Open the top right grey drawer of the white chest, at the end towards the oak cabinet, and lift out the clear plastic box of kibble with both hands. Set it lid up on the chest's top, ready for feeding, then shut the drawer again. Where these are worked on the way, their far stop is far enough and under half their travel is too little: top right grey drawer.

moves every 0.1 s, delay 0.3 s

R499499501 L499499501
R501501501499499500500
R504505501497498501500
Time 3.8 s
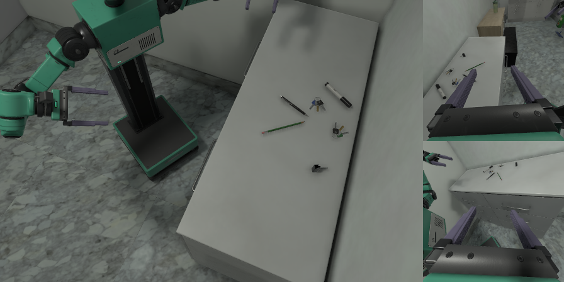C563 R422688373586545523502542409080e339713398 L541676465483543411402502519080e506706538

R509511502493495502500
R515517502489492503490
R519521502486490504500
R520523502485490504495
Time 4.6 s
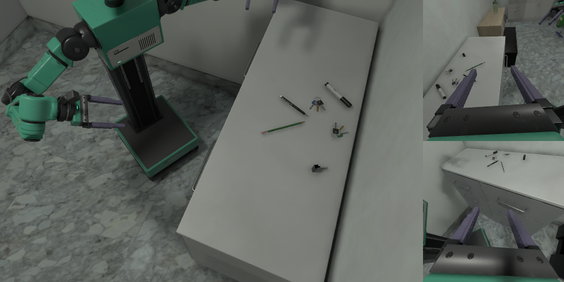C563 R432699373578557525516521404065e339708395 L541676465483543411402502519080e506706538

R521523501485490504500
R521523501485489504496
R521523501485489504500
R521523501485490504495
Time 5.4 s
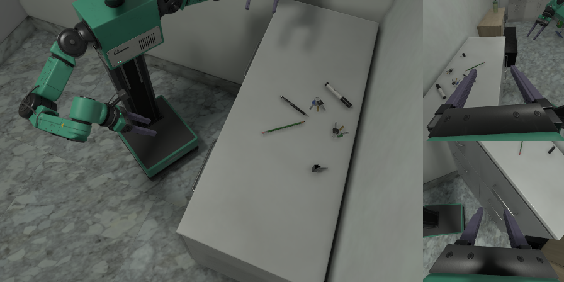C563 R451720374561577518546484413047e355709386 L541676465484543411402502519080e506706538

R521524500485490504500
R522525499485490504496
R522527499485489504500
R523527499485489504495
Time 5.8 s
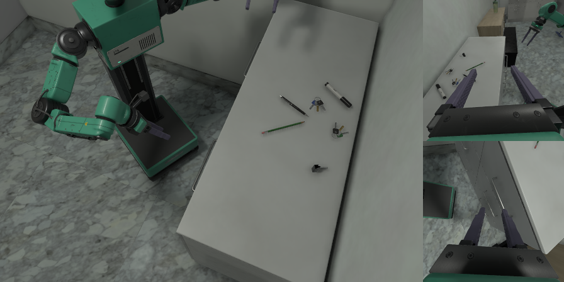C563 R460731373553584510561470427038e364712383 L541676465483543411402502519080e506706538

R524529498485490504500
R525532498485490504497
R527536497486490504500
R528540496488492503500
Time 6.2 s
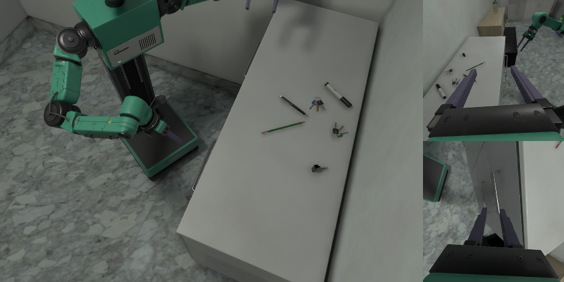C563 R471743372546589499574460446029e374713382 L541676465483543411402502519080e506706538

R525543495492495502500
R521543494
R516536495
R510525497500500499500
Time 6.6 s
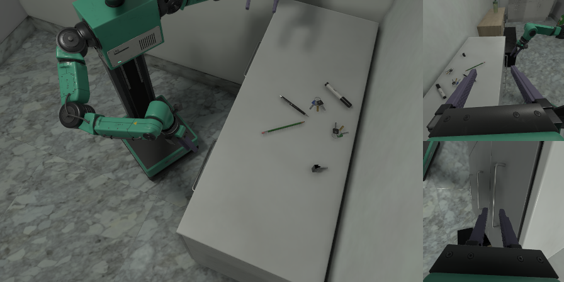C563 R483759371542590488583457464026e385716384 L542676465483543411402501519080e506706538

R504513498
R501504499
R499500500
hold
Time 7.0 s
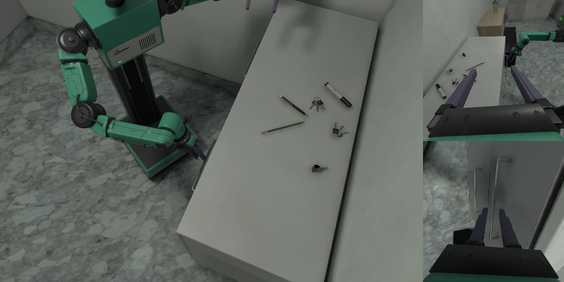C563 R489773369541590487584457466026e393720387 L542676465483543411402501519080e506706538

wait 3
R498498500
hold
hold
R498499501
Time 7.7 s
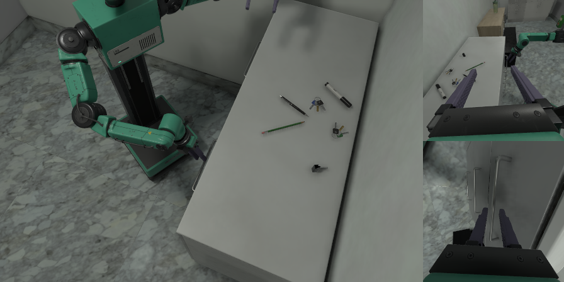C563 R490774369542590487583456466026e393721387 L541676465483543411402501519080e506706538

hold
R499500500
R501504499
R503510499
R506516498499500500500
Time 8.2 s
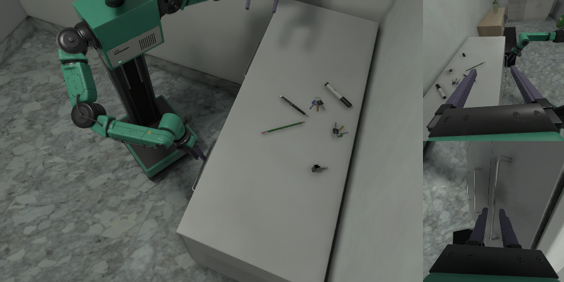C563 R489773369542590487583456466026e393721387 L541676465483543411402501519080e506706538

R508518497
R506516497
R503512498
R501505500
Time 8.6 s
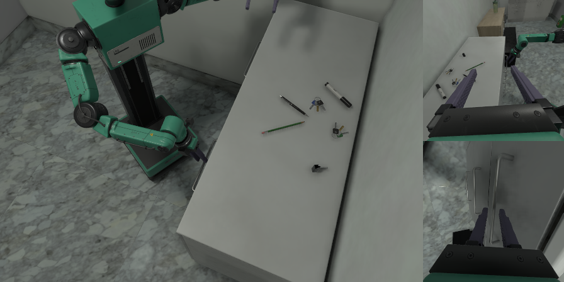C563 R491778368541590487583457466026e395722388 L541676465483543411402501519080e506706538

hold
hold
R499499500500500499474
hold
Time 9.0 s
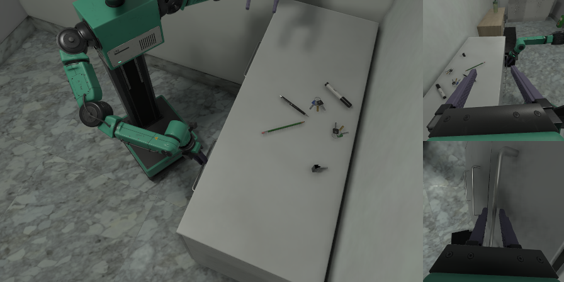C563 R494783367541590486583457466026e398723390 L542676465483543411402501519080e506706538

hold
R498499500
hold
hold
hold
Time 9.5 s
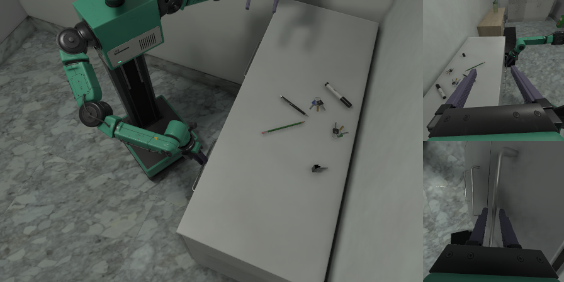C563 R494783367542590486583456466026e397723390 L541676465483543411402501519080e506706538

hold
hold
hold
hold
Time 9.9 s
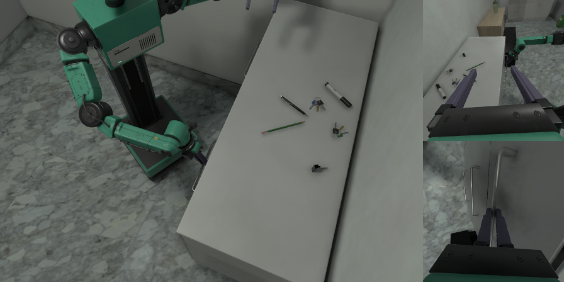C563 R494783367542589486583455466010e397723390 L542676465483543411402501519080e506706538

R494500502
R490500504500500501500
R481500507e485506499
R469500512
R454500519502500503500
R441500524
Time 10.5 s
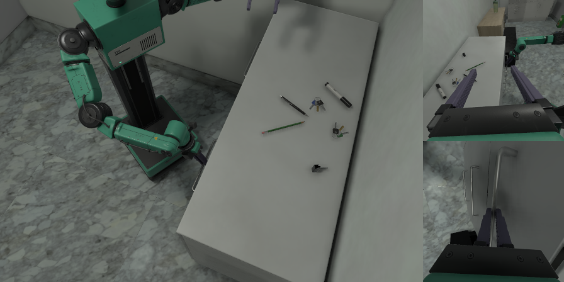C563 R494783367543589486583455466010e396723390 L543677464483543411402501519080e506706539

R435500526503500505500
R436501526
R439501524503500505500
R440501524503500506500
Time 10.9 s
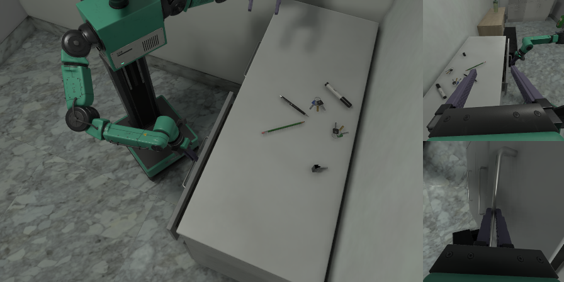C563 R482783372544588485582453467010e383725388 L543677464483543411402501519080e506706539

R440501524
R438501525503500506500
R437501526
R437501526503500505500
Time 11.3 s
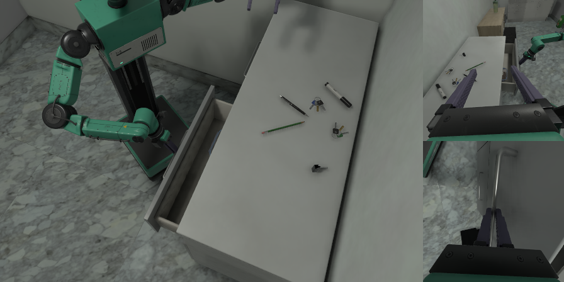C563 R462783380542589485583455466010e365723388 L543677464483543411402501519080e506706539

R437501526503500506500
R437502525504500506500
R439502525
R441502524503500506500
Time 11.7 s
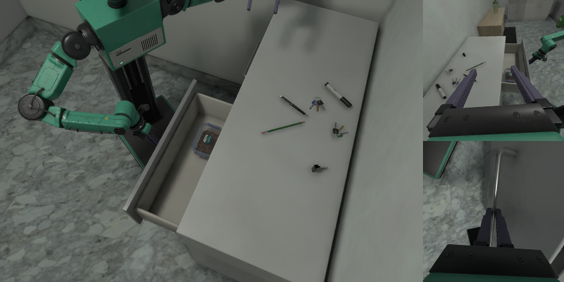C563 R441783389541590486583457466010e344711393 L543677464483543411402501519080e506706539

R447502522
R455502519
R464502515
R472502512
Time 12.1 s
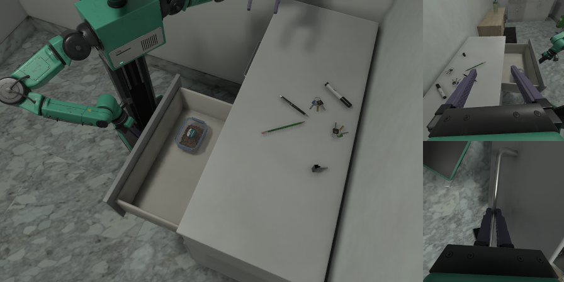C563 R425783395540591487584458466010e335700397 L543677465483543411402501519080e506706538

R478502509502501505500
hold
hold
hold
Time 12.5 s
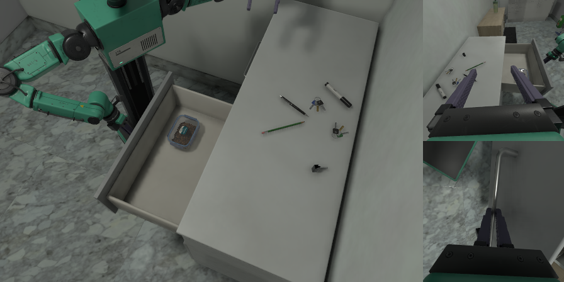C563 R419783398540591487584458466010e331691400 L543677465483543411402501519080e506706538

R490501504501500503516 L489502499499501499500
R497499501500500501500 L484509494498502499500
R496493501501500502500 L478520487498504499500
R492484502502500504500 L475530480497505499500
R487467501504500506500 L473536477496506500500
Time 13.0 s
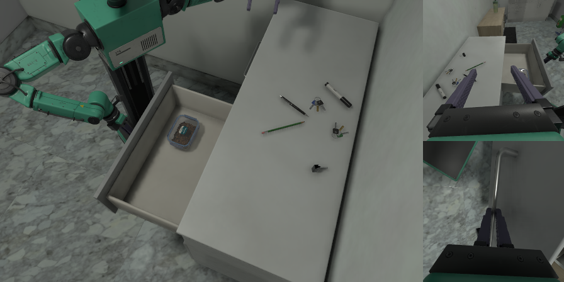C563 R419783398539591487584459466010e332692400 L541678464483542411402502520080e505709538

R483448499505501506500 L468536479496506500494
R484447496507501507500 L467537480496506499500
R491450490510500506500 L470539476496507499492
R499450484512500505500 L473540473497507499500
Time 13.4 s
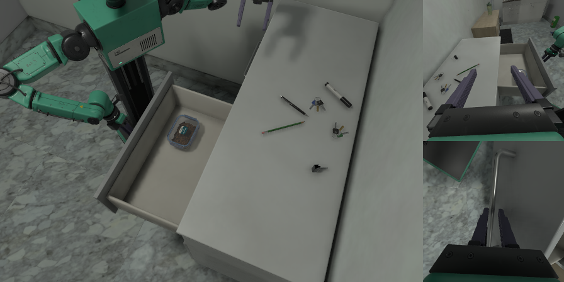C563 R417777398535593490586464464026e331689401 L533690456477539411403503526080e501719538

R503451481512501505494 L472539473498507499497
R511456477511502504500 L469537474500508498500
R520464473510504503474 L467535475502508497500e494501503
R530476470508506501500e543558461 L466533473505508496500e503494504
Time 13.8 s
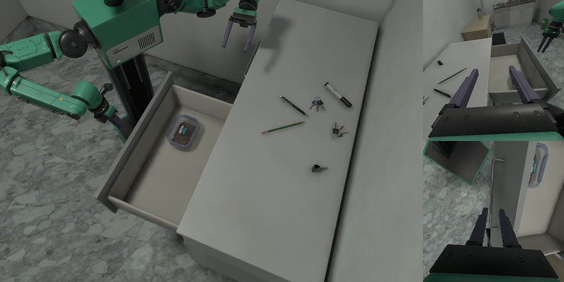C563 R412755394526596502589477460026e328680405 L519706446469534411406506535072e492730537

R538489468506508501500 L466531472508509495495e514489500
R542503470505507501500 L466527473511510494500
R541514473504506500500 L467523475513510492500
R535525478502505500500 L471517479513509492500
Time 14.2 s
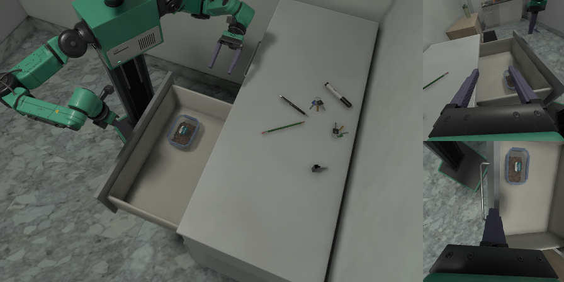C563 R420740383523596515587487452000e339698393 L505722434460538416412509546069e489732538

R528532483500504500500 L475512482513507492496
R522537488500503499500 L479510485514506493500e530480470
R518541491 L481510486514505493500e520501459
R516545493 L480512485514506492500
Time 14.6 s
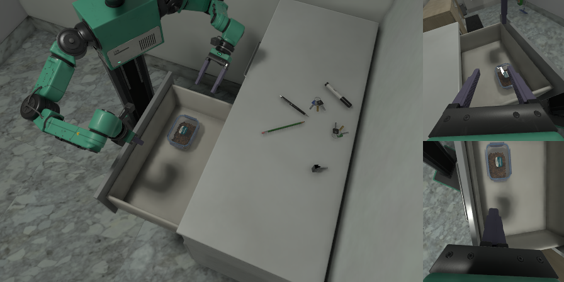C563 R437746371523595520582492444000e359710384 L491732423453556431420508560064e502721534

R515546494 L478516484514506491500
R512542496 L476524483514506491496
R509530497 L476534484514505491500
R505517499 L478543488511502491500
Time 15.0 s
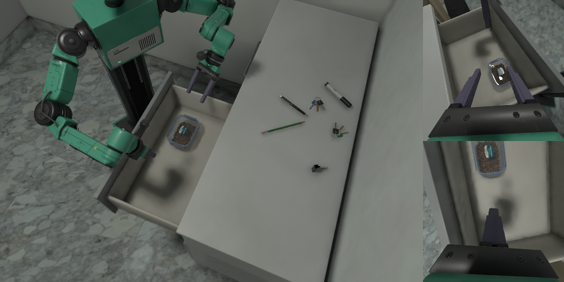C563 R445763366524595520581492442000e366716385 L482737416455573449427503569060e512719517

L483549493507499493500
R500501502 L488551498504497495500
L492551500501496496500
R500499501 L494544500500496497500
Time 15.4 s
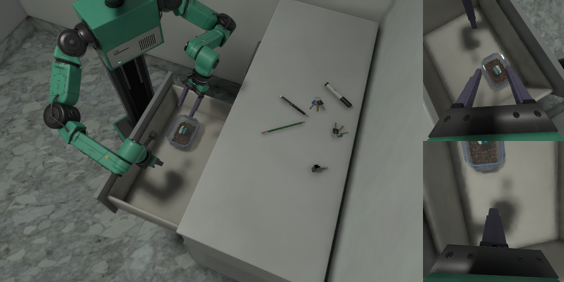C563 R449776364525595520581491442000e370720386 L472752409463587468432498574056e510725497

L495531500500497498500
L497518501500498499500
L499508502
hold
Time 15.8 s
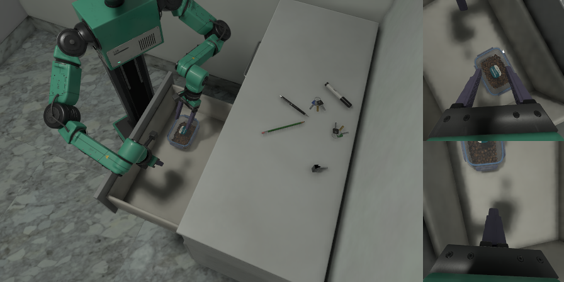C563 R449777365525595520581491442000e370720386 L468772408470590470429500571056e505732497

hold
hold
hold
hold
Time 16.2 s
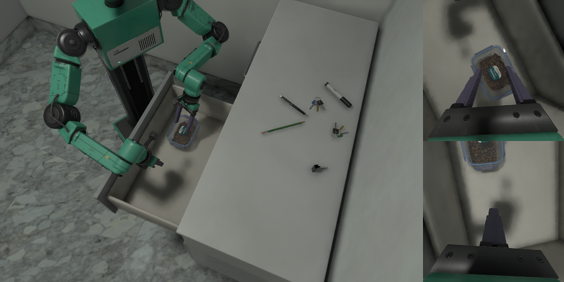C563 R449777364525595520581491442000e370720386 L467777408471591469428500569056e504733498

R500499501
R501499502 L500498502
hold
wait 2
L500503501
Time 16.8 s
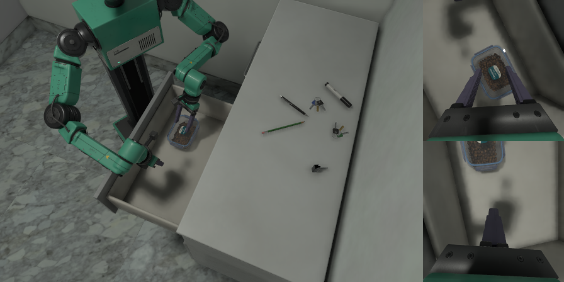C563 R450777365525595520581491442000e370720386 L468777408471591469428500569056e504733498

L500507501500499500500
L501511501
L501514502
L501515502
L500513502
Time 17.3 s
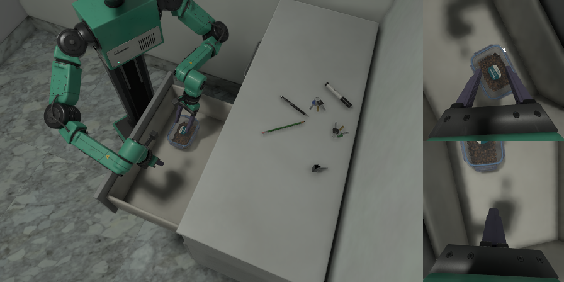C563 R450777365525595520581491442000e371720386 L468779408471591469428500569056e504734498

L500509501
L500505501
hold
hold
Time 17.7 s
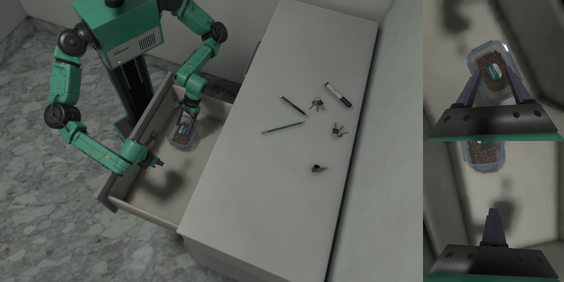C563 R450777365525595520581491442000e371720386 L468785408471591469427500569056e502735499

L499501501
L499502499
L500502493500503500500
L501503486500506500500
L502503479500508500500
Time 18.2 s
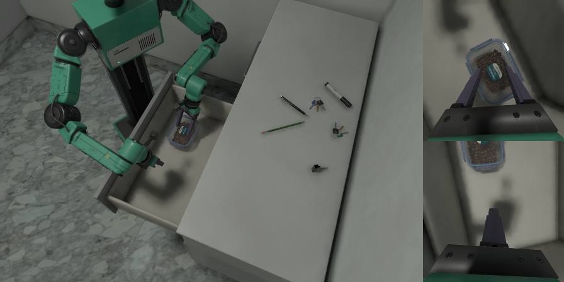C563 R450776365525595520581491442000e371720386 L468786408471591469427500569056e502735500

L502503476500510499500
R500500500 L502503475500511499500
L502503475500511500500e497492468
L502503475500511500500
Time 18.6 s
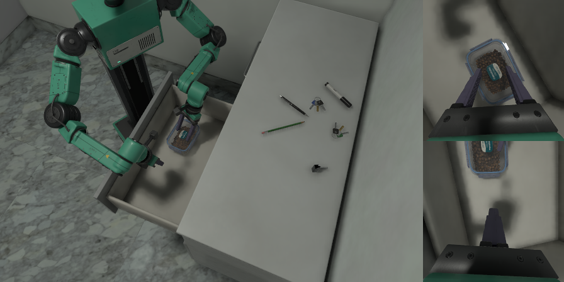C563 R450776365525595520581491442000e371720386 L469786401468590472434500575056e501735493

L503503476500510499500
L502503481500508499500
L501502486500506500500
L500497493
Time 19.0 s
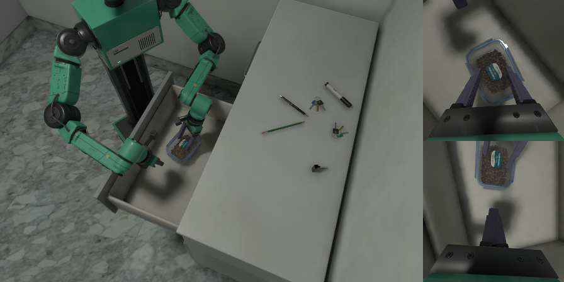C563 R450777365525595520581491442000e371720386 L469786390464590478447500585056e500732480

L501490499500501500503
R500499503 L504482505499498499500
R501500505 L508478511499495499511
R502501508 L515484520499490499500
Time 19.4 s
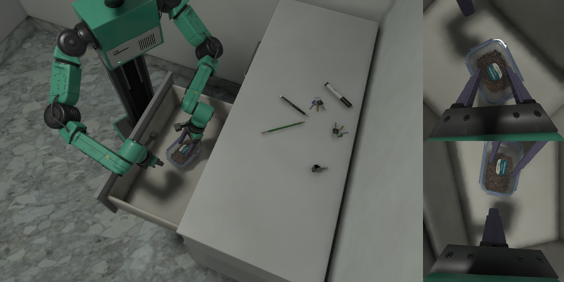C563 R450777365525595520581491442000e371720386 L470786385462591481453499588056e497730472

R503502511499501500500 L522492527499485499513
R503503512 L527498531499483500500
R503503511 L527499531499483500500
R502502508 L521500525499486499500
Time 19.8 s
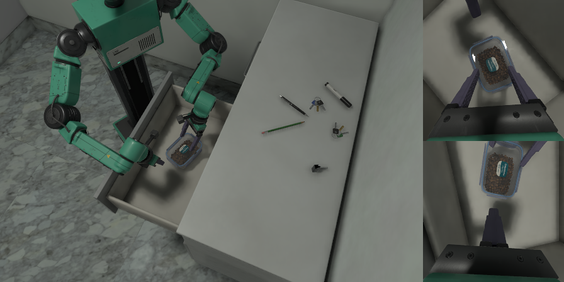C563 R450777366525595520581491442000e370720386 L475779391466591475444502583079e501730478

R501501506 L515500517499490499500
R500500503 L507500508500495500500
L502500503
Le502497499
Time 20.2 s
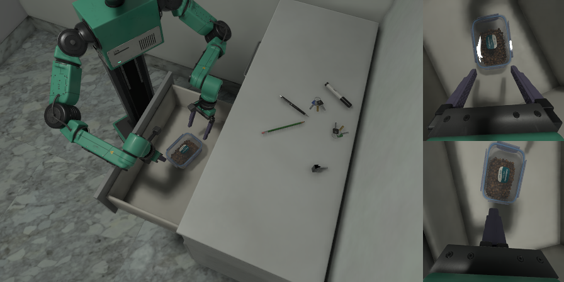C563 R451779370525595519580491441000e370721387 L485778402474591467427504568080e506731495

hold
hold
R500502501 L499505501499500499500
R500505501 L499512501
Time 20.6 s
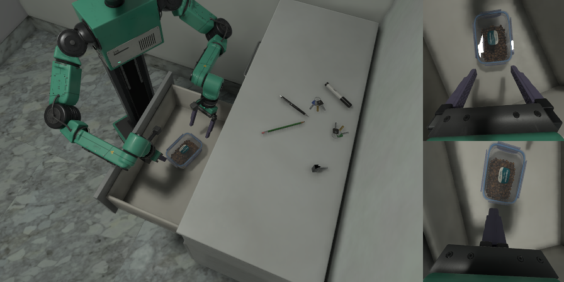C563 R452779371525595519580491441000e370721387 L487778403475591466425503566080e507730498

R501510501 L499521502498500498500
R501515501500501499500 L499527501497500497500
R501517502 L498528500498500497500
R501516502 L496525498498500498500
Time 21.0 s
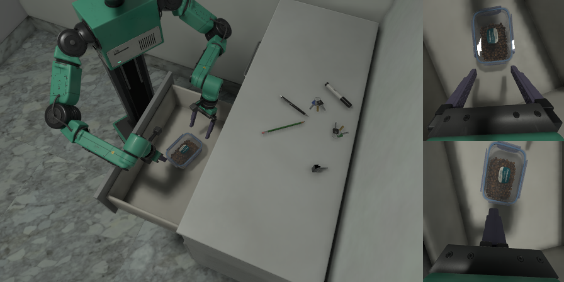C563 R452780371525595519580491441000e370722387 L486782403476591465425505566080e507730498

R502513502 L494518495498500498500
R503511502 L491511492
R502506503 L492505492
R502502504 L494501494
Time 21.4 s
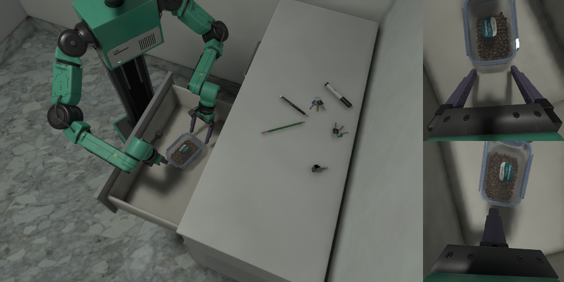C563 R452788371526595519580490440000e371724388 L485794403479590463425509566080e503734499

R504499506 L494499494
R505498507 L494499494
R505498506 L495499496
hold
